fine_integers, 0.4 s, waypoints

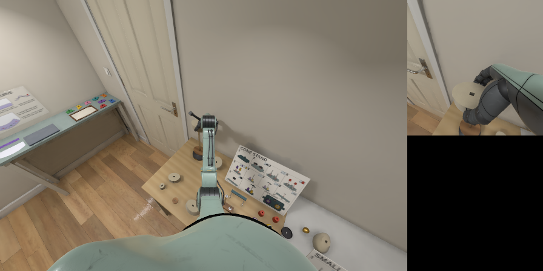R 686 379 344, 4 51 -86, 100 -7 0, 72, tips 21 13 149, 31 104 150, 8 103 149, -14 52 68. Base. Head 28 48. Camera 100 37 991, 59 32 -74, 47 -88 0
68581,37880,34359,-19953,-18525,-5470,7192,2062,1261,14855,3076,10418,14978,837,10307,14939,-1425,5214,6772,0,0,0,4921,8336

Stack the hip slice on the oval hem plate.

68530,37887,33509,-19942,-18528,-5490,5734,2163,1965,14854,2975,10018,14978,827,10011,14972,-1429,5221,6774,9,0,-1,4921,8336
